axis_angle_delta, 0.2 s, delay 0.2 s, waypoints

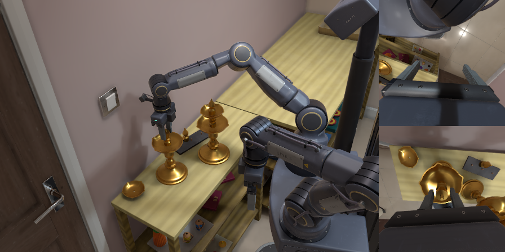R 599 -120 1006, 0 0 -100, -20 -98 0, 40. L 221 199 1102, 0 0 -100, 0 100 0, 110. Base. Camera 157 971 1970, 24 -74 -62, -97 -24 -7

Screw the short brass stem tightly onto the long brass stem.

right position: 0.0 0.1 -0.1; rotation: 0.47 -0.08 -0.88 0.9; gripper: 0.0
left position: 0.0 0.0 0.0
base: 0.0 0.0 0.0
